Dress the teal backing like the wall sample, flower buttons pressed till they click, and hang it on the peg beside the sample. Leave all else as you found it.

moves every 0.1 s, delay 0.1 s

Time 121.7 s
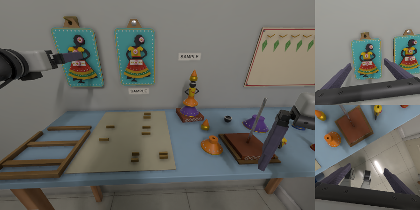C526 R574563287500600500581500441128e606510221 L412510372496499600600495504127e371538251 E536526

L501501491e500511498
Le500504501
hold
hold
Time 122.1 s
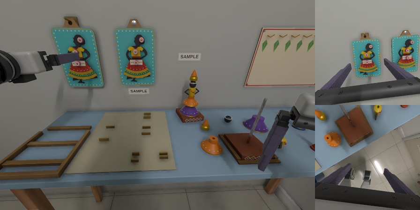C526 R574563287500600500581500441128e607510221 L413510366496500600600495504127e371544248 E536526

hold
hold
hold
hold
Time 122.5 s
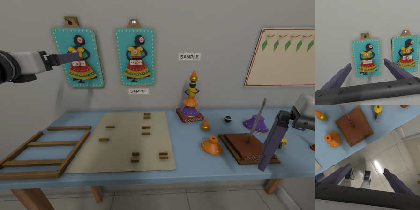C526 R574563287500600500581500441128e607510221 L413510367496500600600495504127e371544249 E536526

hold
hold
hold
hold
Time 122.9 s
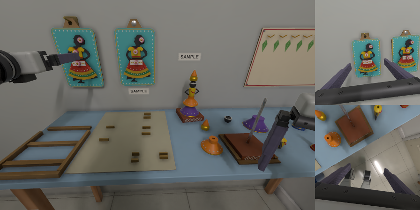C526 R574563287500600500581500441128e607510221 L413510367496500600600495504127e371544249 E536526

done
